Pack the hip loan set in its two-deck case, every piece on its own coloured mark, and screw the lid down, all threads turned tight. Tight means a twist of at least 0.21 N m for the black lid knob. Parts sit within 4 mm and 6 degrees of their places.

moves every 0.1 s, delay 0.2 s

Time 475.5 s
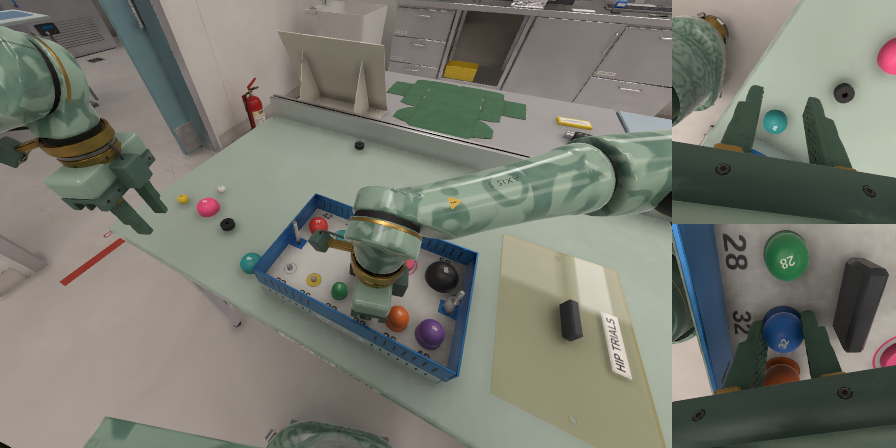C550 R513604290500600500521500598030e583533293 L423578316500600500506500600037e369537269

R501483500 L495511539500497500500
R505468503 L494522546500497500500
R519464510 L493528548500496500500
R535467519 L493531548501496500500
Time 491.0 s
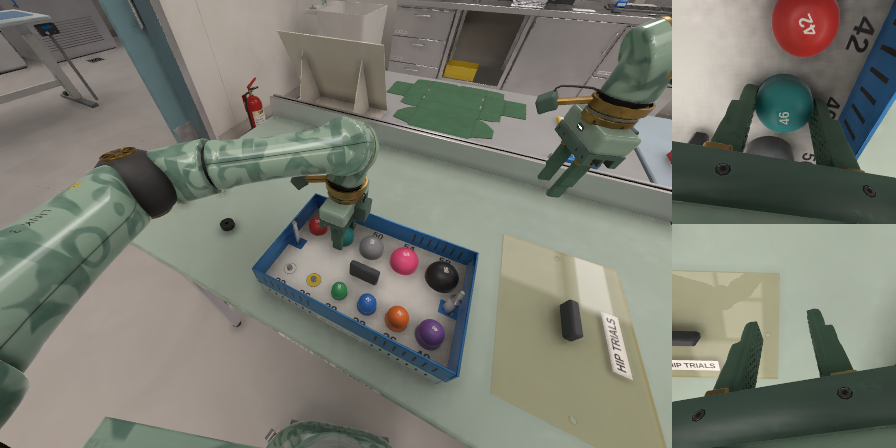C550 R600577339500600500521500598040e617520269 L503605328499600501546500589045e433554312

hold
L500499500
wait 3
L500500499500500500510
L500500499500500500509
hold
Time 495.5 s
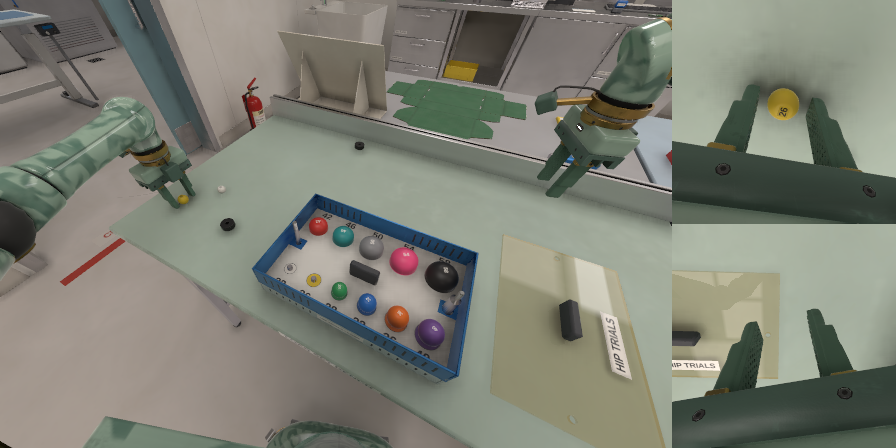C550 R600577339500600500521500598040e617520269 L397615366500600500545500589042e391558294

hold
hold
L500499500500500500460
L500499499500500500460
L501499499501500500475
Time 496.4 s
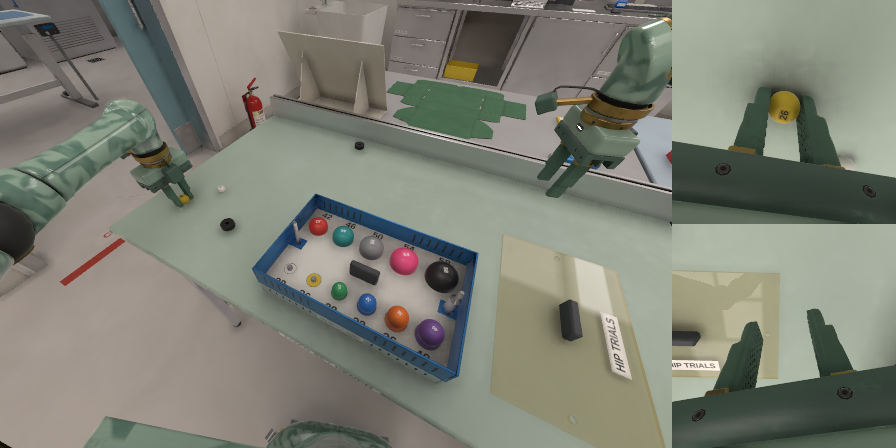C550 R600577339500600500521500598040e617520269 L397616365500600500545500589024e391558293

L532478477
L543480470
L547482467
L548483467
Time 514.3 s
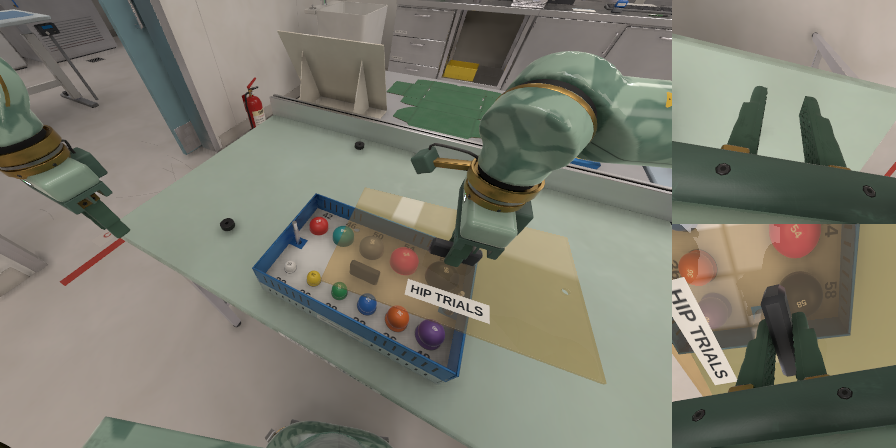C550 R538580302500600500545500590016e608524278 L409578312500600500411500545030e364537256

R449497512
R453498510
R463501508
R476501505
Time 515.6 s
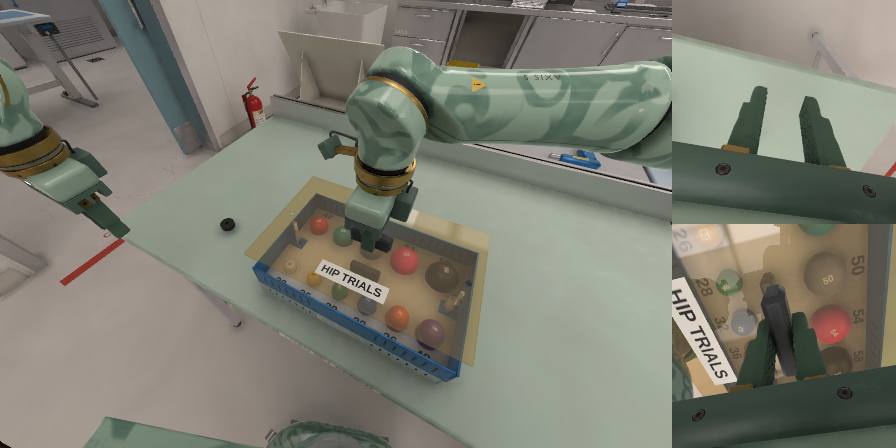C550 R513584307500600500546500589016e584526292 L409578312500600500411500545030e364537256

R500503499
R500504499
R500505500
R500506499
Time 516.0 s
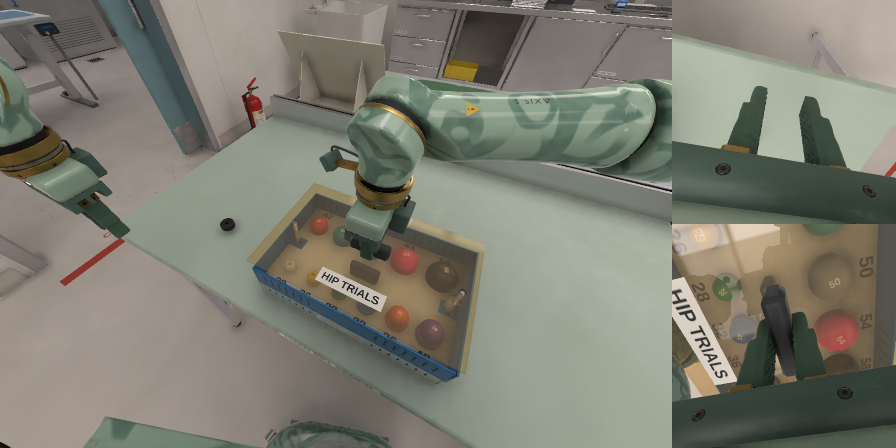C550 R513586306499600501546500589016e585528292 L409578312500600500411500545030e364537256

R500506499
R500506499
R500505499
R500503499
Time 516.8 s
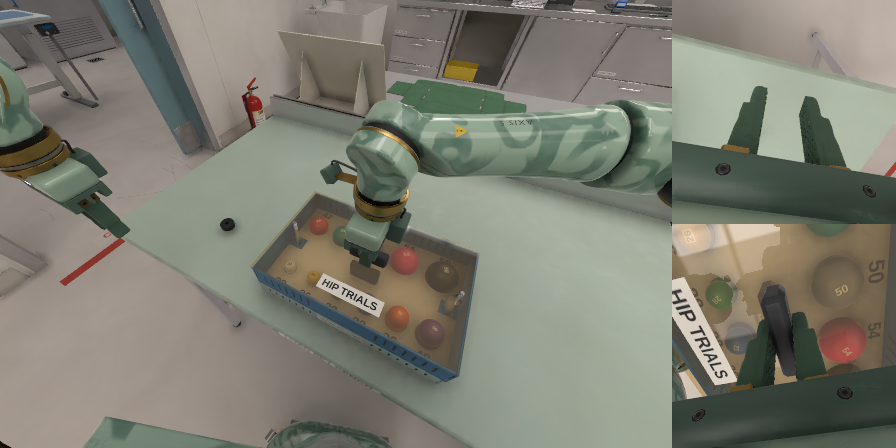C550 R513591307499600500546501589016e584531293 L409578312500600500411500545030e364537256

hold
hold
hold
R500498499500500500510 L508500509500507500517
R500497499500500500508 L516502520500515500500
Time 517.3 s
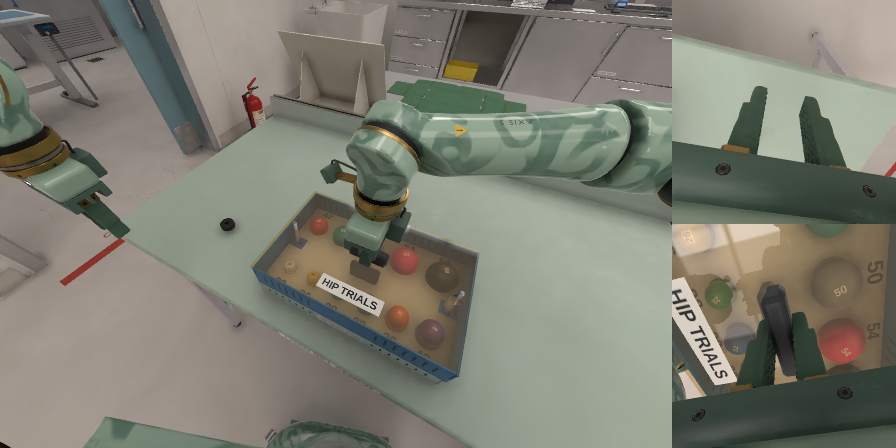C550 R513591307499600500546501589016e584531292 L409578312500600500411500545030e364537256

R501485500 L524512529500521501500
R502473500 L528522534501525500500
R510470505 L529529535501527500500
R520474511 L529531535501527500500
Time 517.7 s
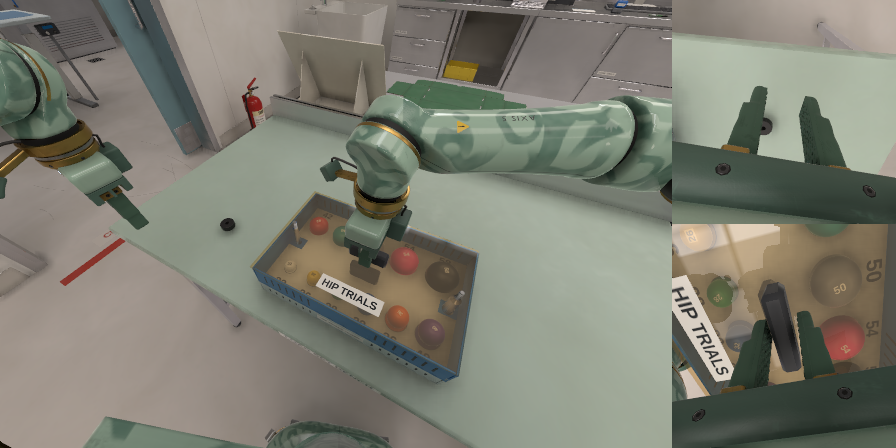C550 R513587307499600500546500589024e585527292 L416582321500600499424500565047e370536270

R535480519 L529532535501526500500
R546485525 L527532533501524500500
R551487527 L521530525501519500500
R551488527 L514524517501512500500
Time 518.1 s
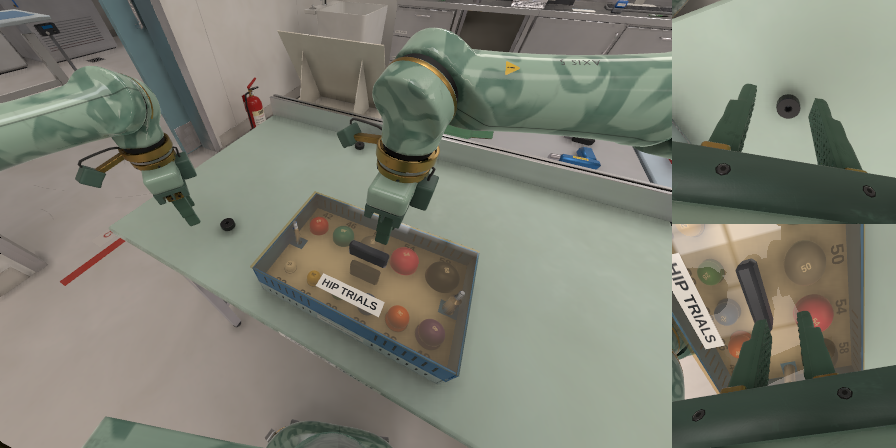C550 R524577313499600500546500589024e595521287 L428596336500600499454501589047e380542286

R551491527 L506513508501506499500
R551495528 L502504502
R552499528 L500500500501500500500
R552502528
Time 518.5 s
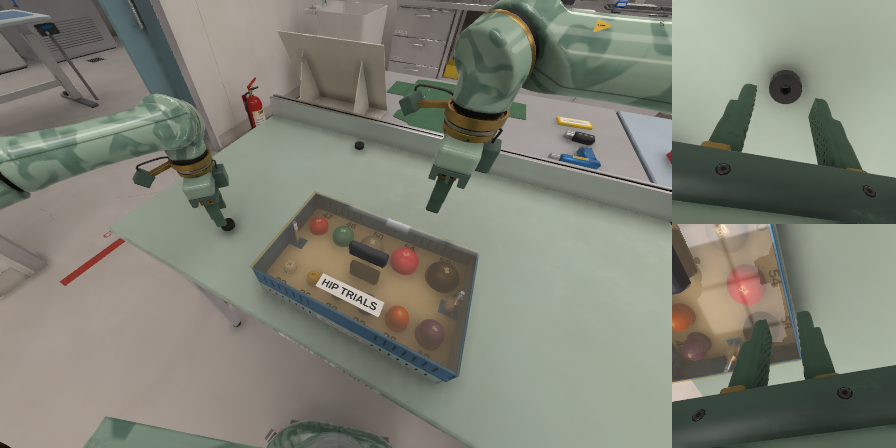C550 R549573327499600500546501589024e604519280 L434605343500600499469501595047e384545290

R551504528
R550505528501500498500
R540509522
R528511515
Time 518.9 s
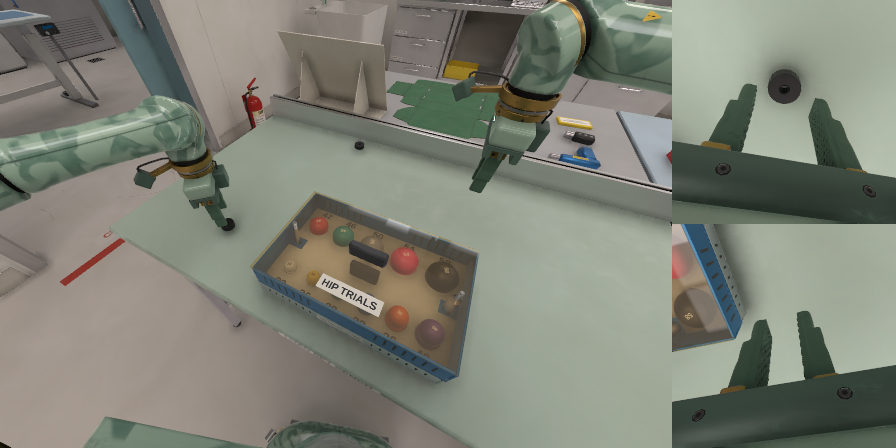C550 R571574340499600500546501589024e608520277 L433605343500600500469500595047e384545290

R515508508
hold
hold
R499499499500500500500
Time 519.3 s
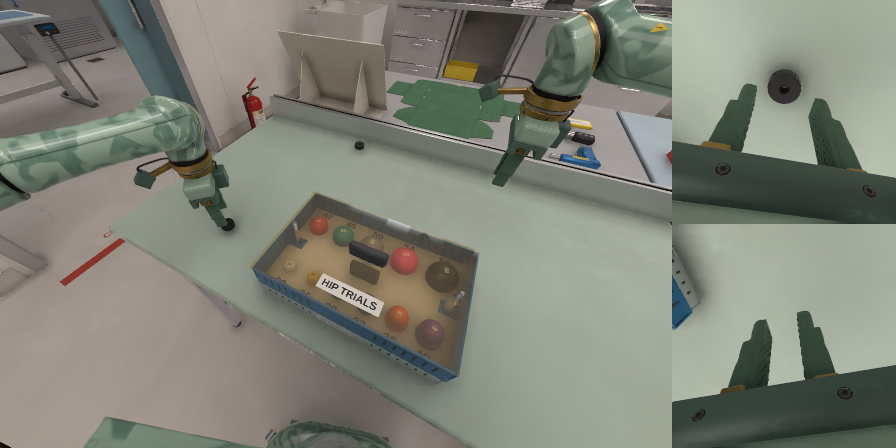C550 R579577344500600500546500589024e608522278 L433605343500600500469500595047e384545290

hold
L500501500
L501511500
L502521500
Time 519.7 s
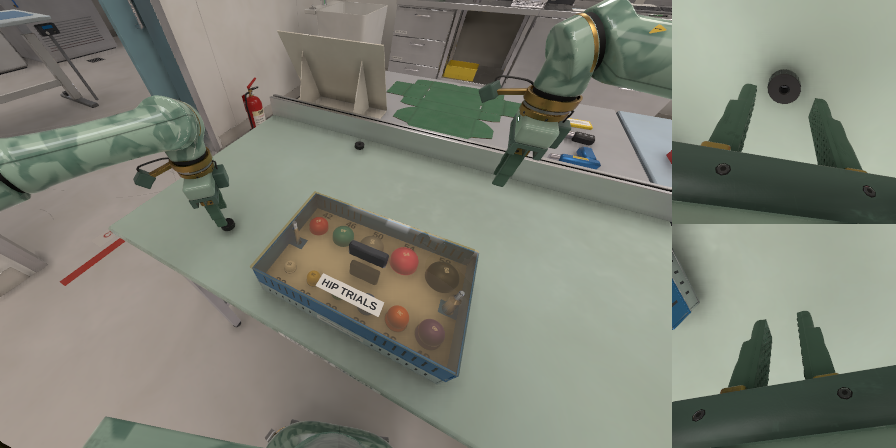C550 R578577344500600500546500589024e608522278 L433605343500600500469500595047e384546290

L501522501
L500517500
L500510499
L500505499
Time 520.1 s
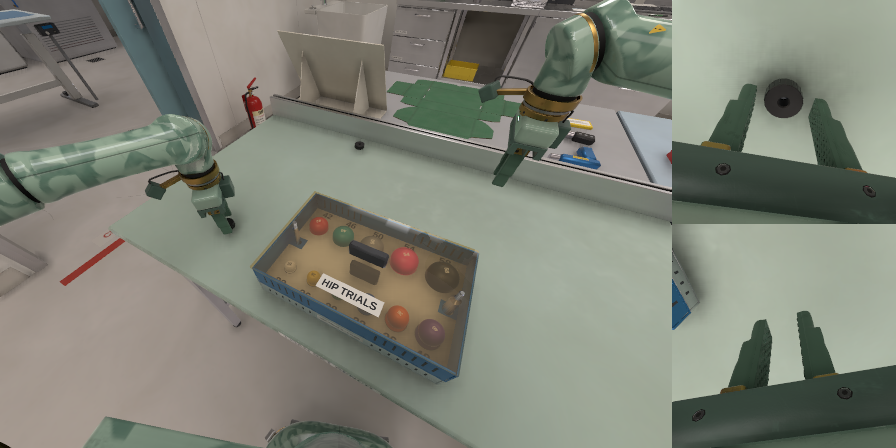C550 R578577344500600500546500589024e608522278 L434613343500600500469500595047e385549290

L500502500
R500500500
hold
hold
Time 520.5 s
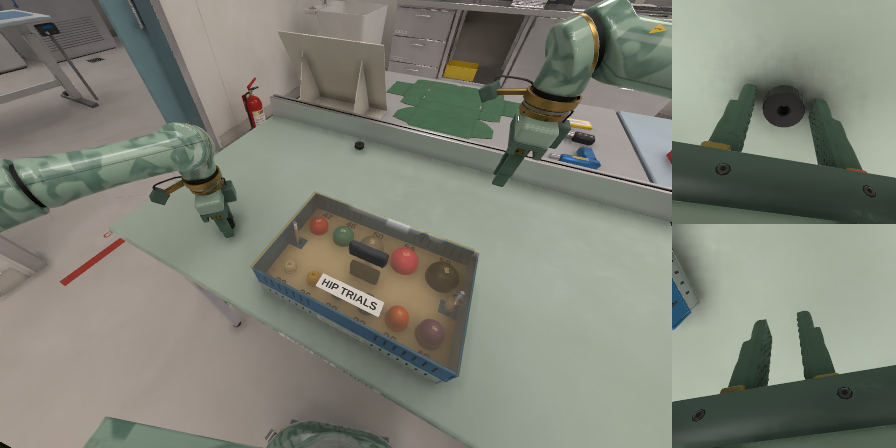C550 R578577344500600500546500589024e608522278 L434615343500600500469500595047e385550290

L500499499501500500460
L500499499501500500460
L500499499500500500470
hold
L501497499
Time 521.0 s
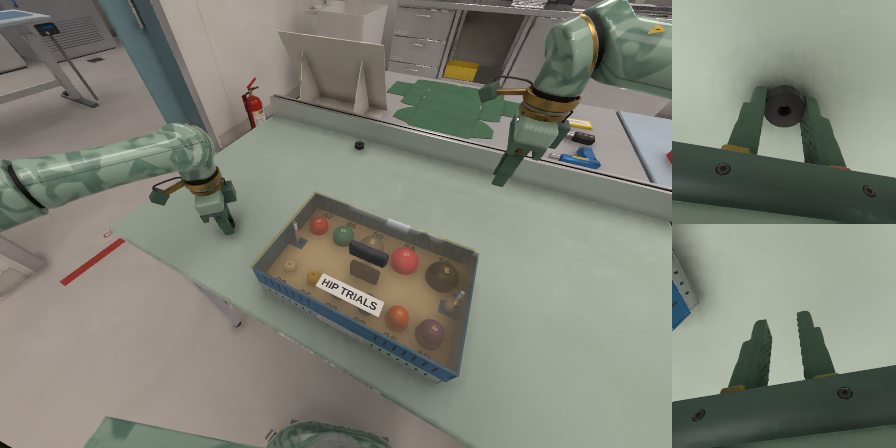C550 R578577344500600500546500589024e608522278 L434615343500600500469500595029e385550290

L508487497
L516475494
L529468490
L539466486e514481515
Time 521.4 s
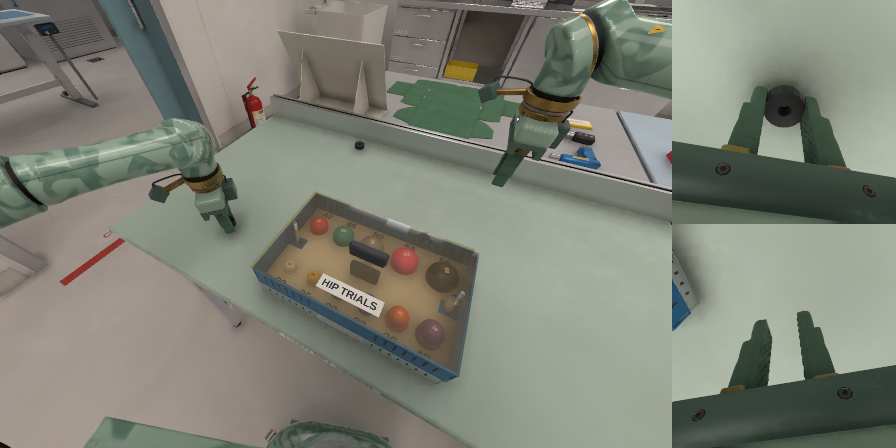C550 R578577344500600500546500589024e608522278 L437610342500600500469500595029e386548291

L543466484
L543466484
L543466484
L544467484
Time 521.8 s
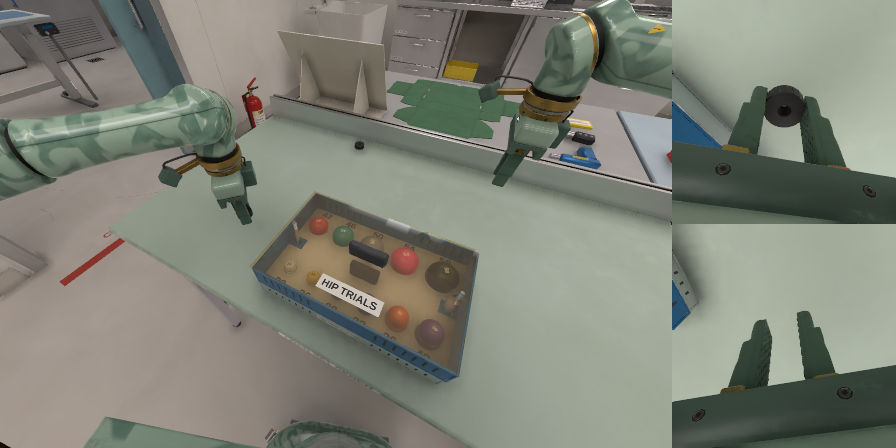C550 R578577344500600500546500589024e608522278 L455595336500600501469499595029e393540298

L546473483
L547481483
L540493485
L529503489499500499500
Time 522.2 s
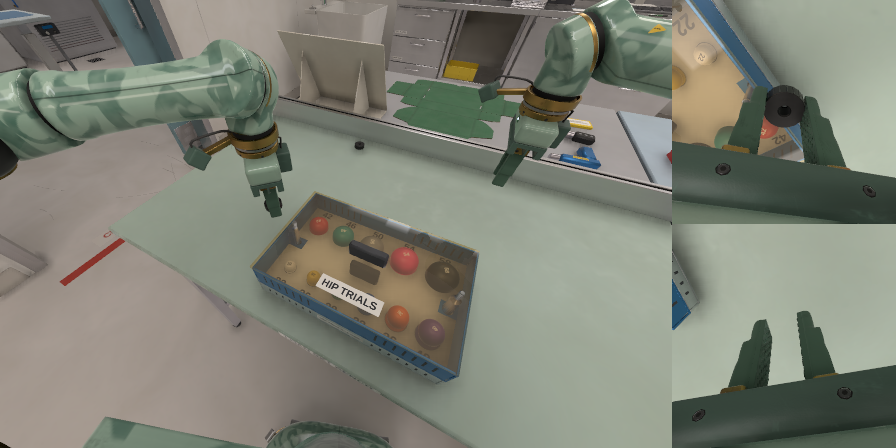C550 R578577344500600500546500589024e608522278 L475583329499600501469499595029e406530306

L515505495
hold
L500499499
hold
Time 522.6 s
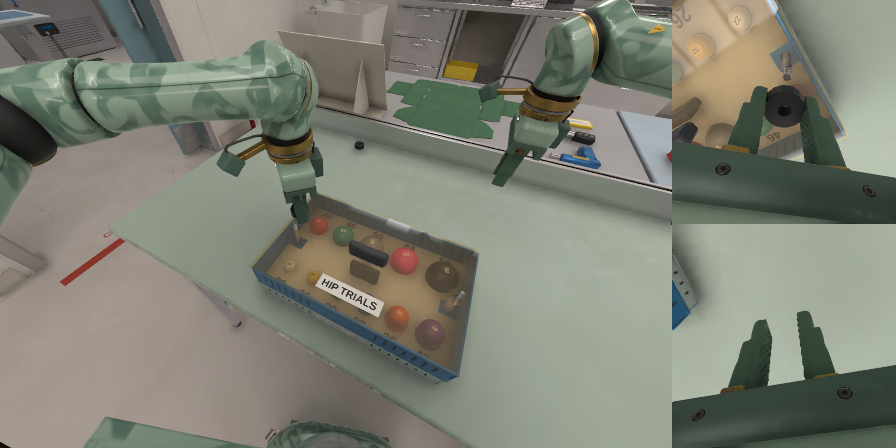C550 R578577344500600500546500589024e608522278 L483584326500600500469500595029e413530308

L498500499
L493501497
L488502495
L490504496
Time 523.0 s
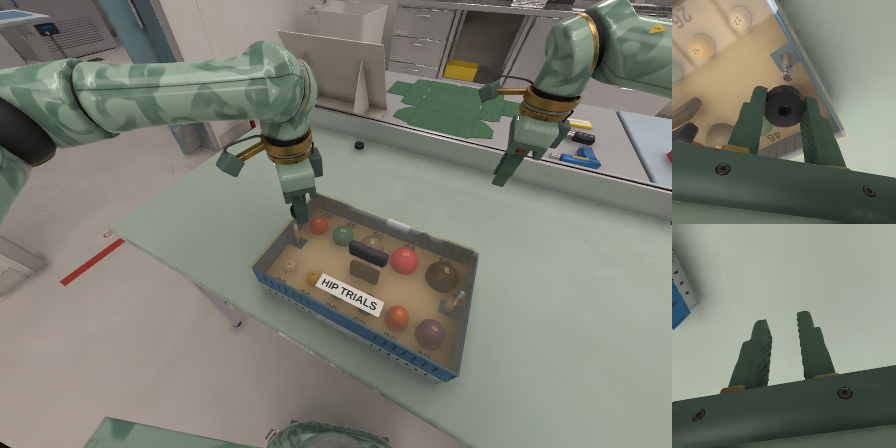C550 R578577344500600500546500589024e608522278 L482585326500600500469500595029e411530308

L496506498
L500507499
L500507500501501501500
L500507499
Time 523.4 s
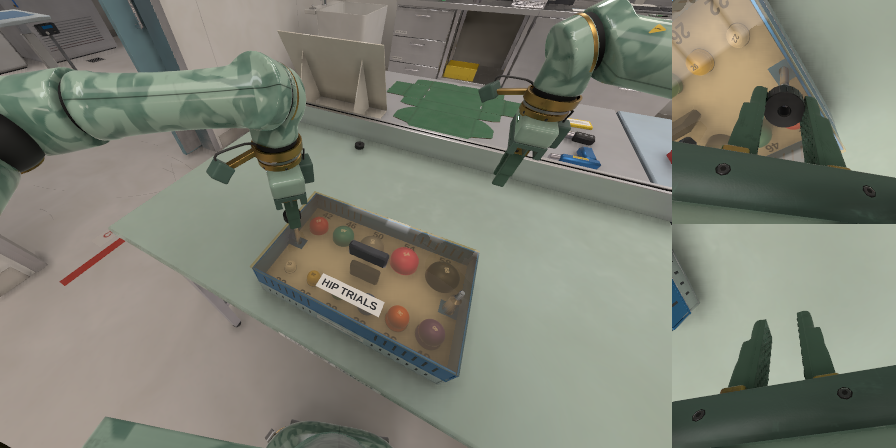C550 R578577344500600500546500589024e608522278 L479588325500600500469500595029e409532307

L500507499500500500500
L500507499
L500505499
hold
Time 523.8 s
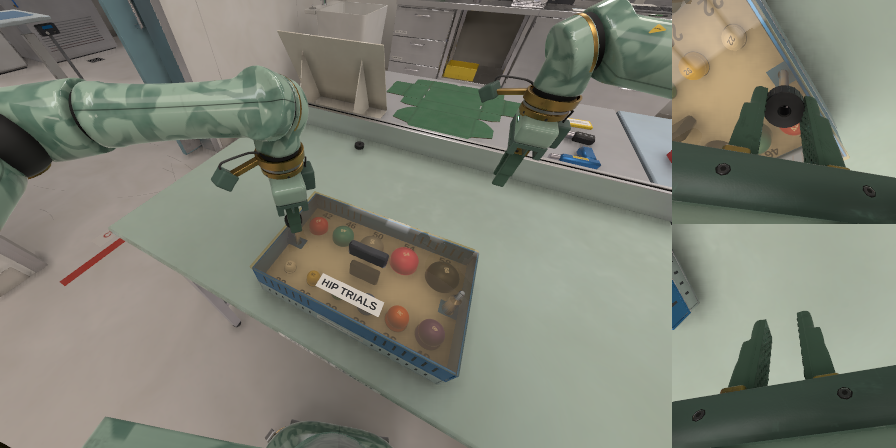C550 R578577344500600500546500589024e608522278 L479590325500600500469500595029e409534307

L499500499
hold
hold
L499499499500512500500
L499499499500535500500
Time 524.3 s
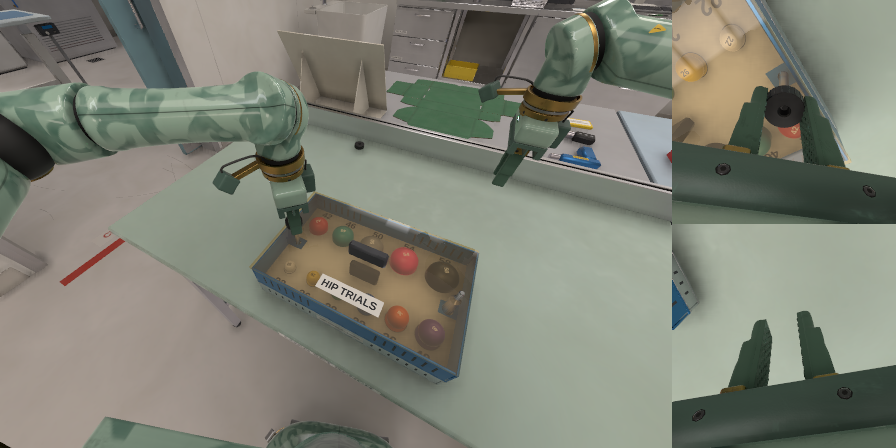C550 R578577344500600500546500589024e608522278 L479591325500600500469500595029e409535307

L499499499500550500500
L499499499501555500500
L499499499501556500500
L499499500501556500500
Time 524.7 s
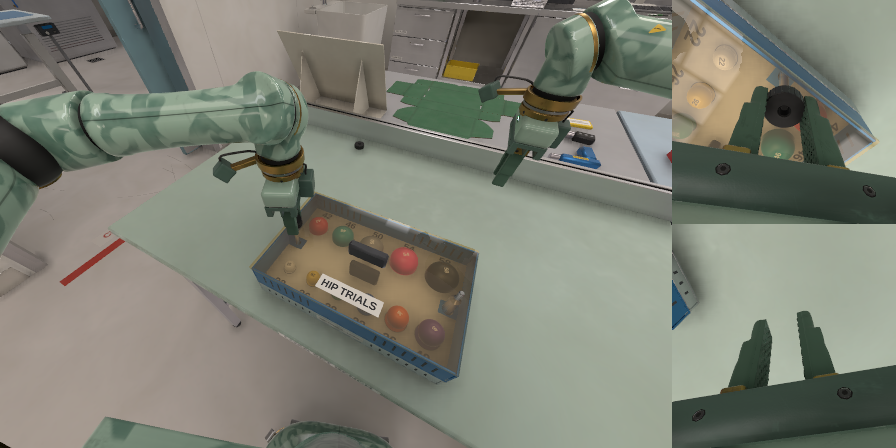C550 R578577344500600500546500589024e608522278 L479591325500600500533500594029e409540307

L499499500501556500500
L499499499501556500500
L499499499501555500500
L499499499500555500500
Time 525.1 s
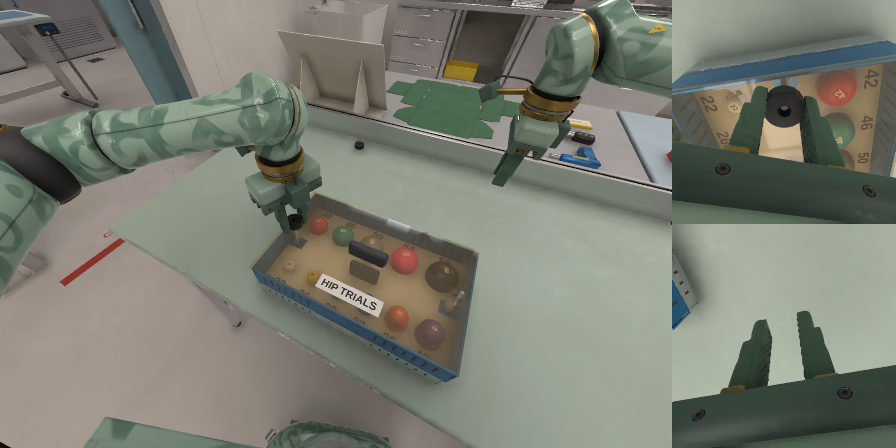C550 R578577344500600500546500589024e608522278 L479591325500600500592500538029e410546307

L499499499500556500500
L499499499500556500500
L499499499500556500500
L499499499500555500500
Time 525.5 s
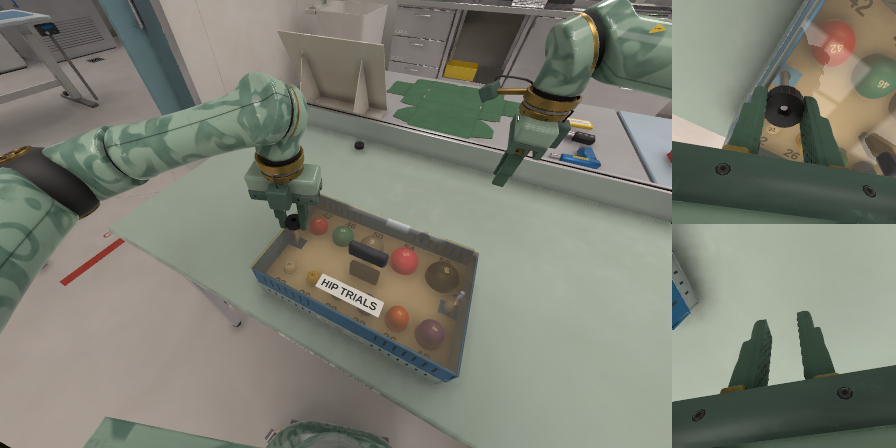C550 R578577344500600500546500589024e608522278 L479591325500600499594500466029e411553307

L499499499500556500500
L499499499500556500500
L499499499500555500500
L499499499500556500500
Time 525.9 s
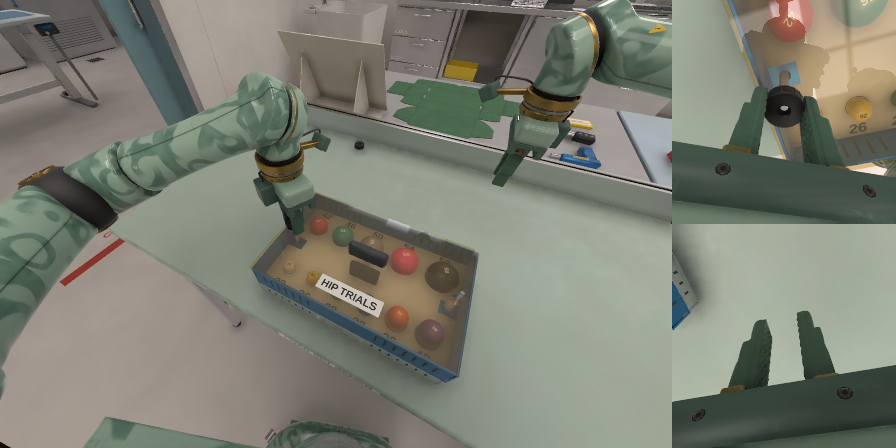C550 R578577344500600500546500589024e608522278 L479591325499600500528500404029e413559306

L499499498500543500500
L499499498500521500500
hold
hold
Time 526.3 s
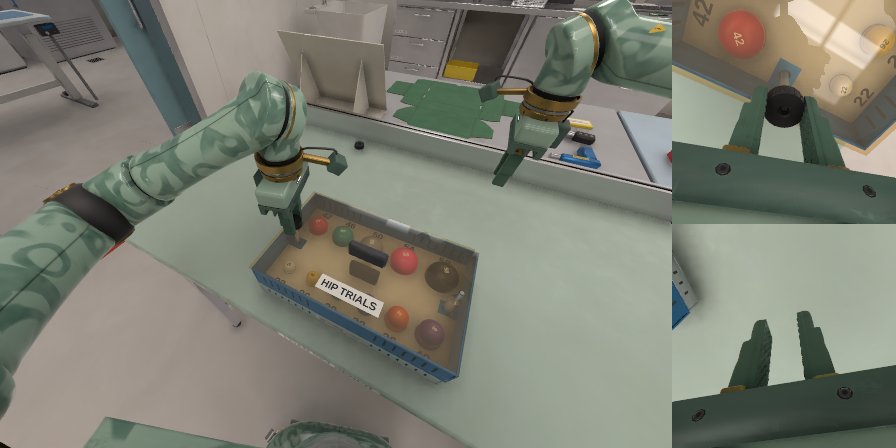C550 R578577344500600500546500589024e608522277 L479591325499600500469500405029e415564305

L500499499500500500500
hold
hold
hold
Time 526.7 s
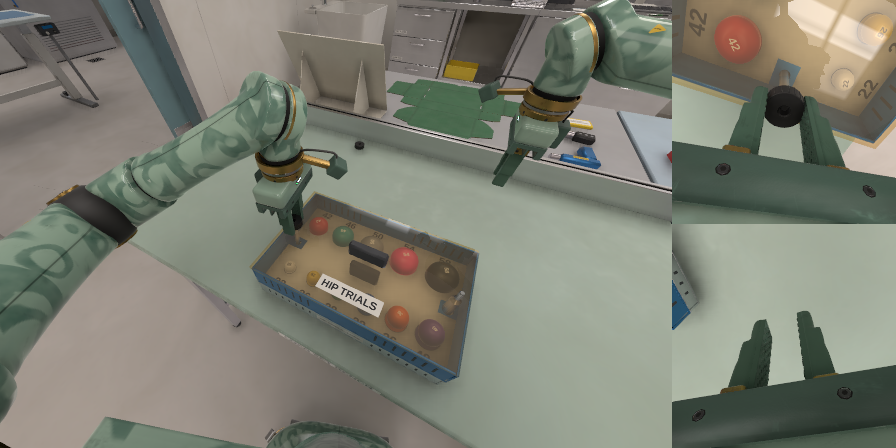C550 R578577344500600500546500589024e608522278 L479591325499600500468500405029e416564305

L499499498500476500521e491481503
L499499498501452500500
L499499498500443500500
L500499499500443500500
L500499500500444500500
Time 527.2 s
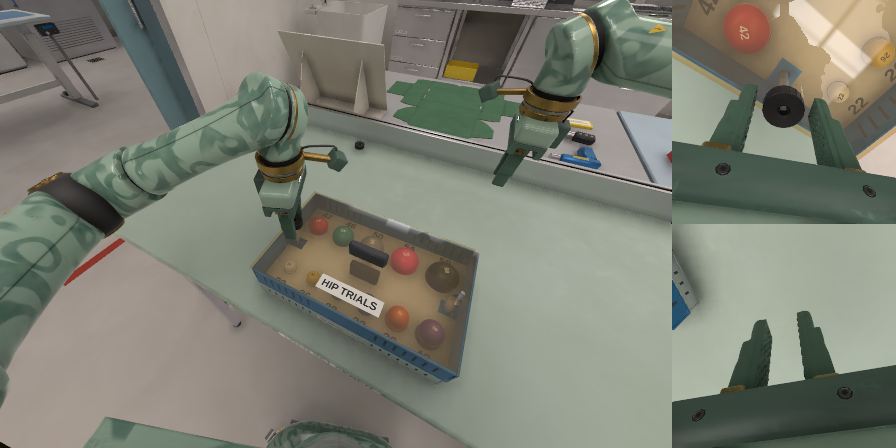C550 R578577344500600500546500589024e608522278 L479591325499600500513500401050e412555307

L500499499500444500500
L500499499500444500500
L500499500500443500500
L500499500500444500500
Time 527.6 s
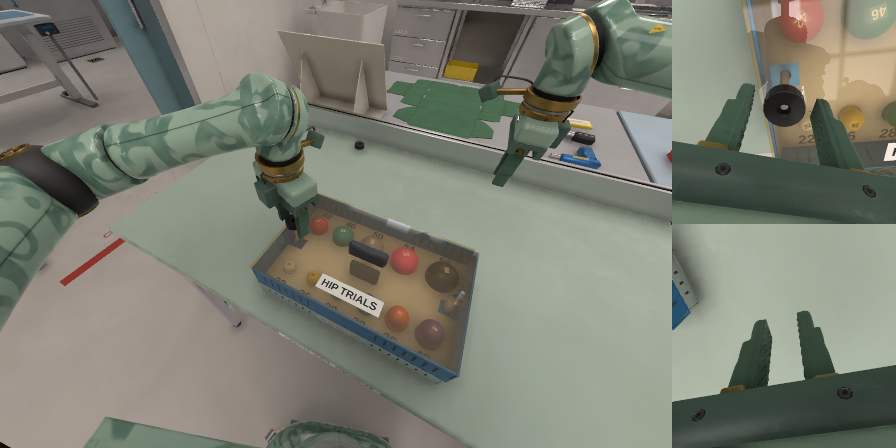C550 R578577344500600500546500589024e608522278 L479591325499600500583501444050e410546307

L500499500501444500500e498490500
L500499499501444500500
L500500499500444499500
L500499499500444499500
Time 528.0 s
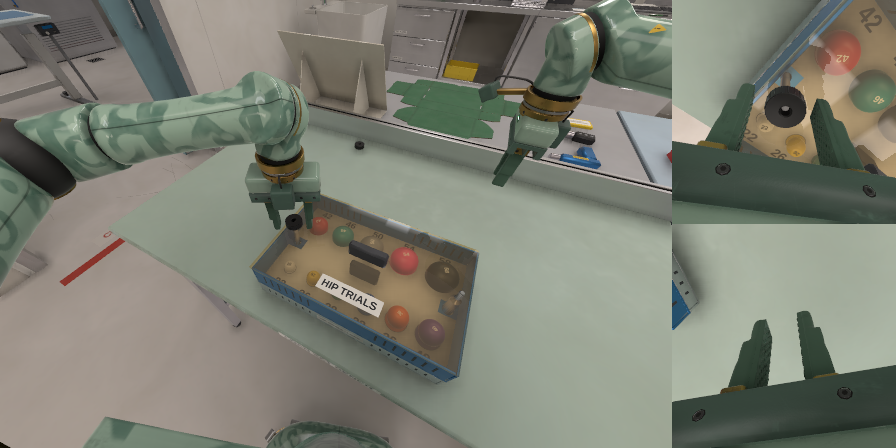C550 R578577344500600500546500589024e608522278 L479591325499600500597501525050e409540307

L500499499500444500500
L500499500500444500500
L500499500500444500500
L500499499500444500500
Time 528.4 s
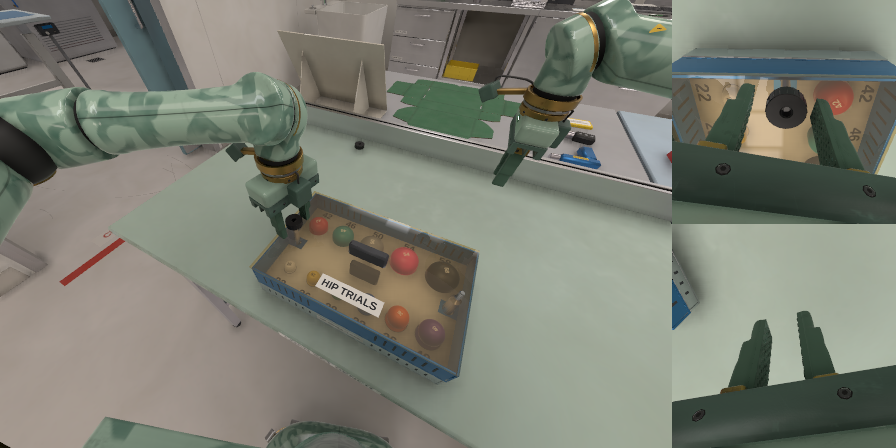C550 R578577344500600500546500589024e608522278 L479591325500600500546500589050e409533307

L500499499500444499500
L500499499500444499500
L500499500500443500500
L500499500499444500500
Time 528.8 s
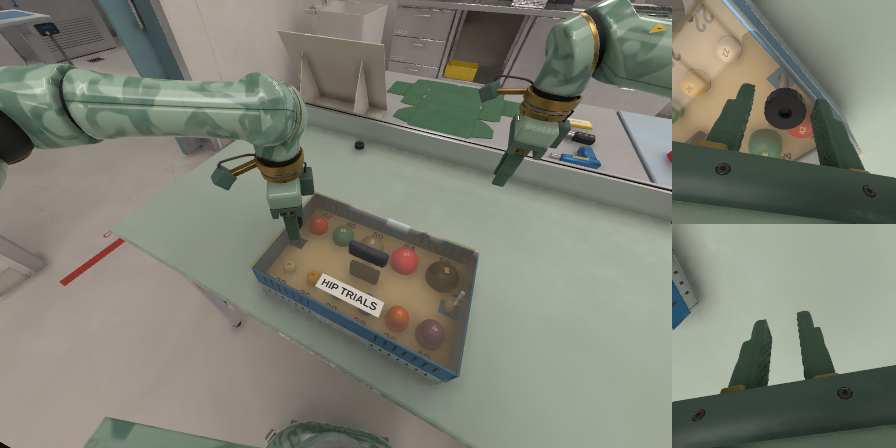C550 R578577344500600500546500589024e608522278 L479591325500600500464500593050e409526306

L500499500500444499500
L500499499500444499500
L500499499500444500500
L500499499500444500500
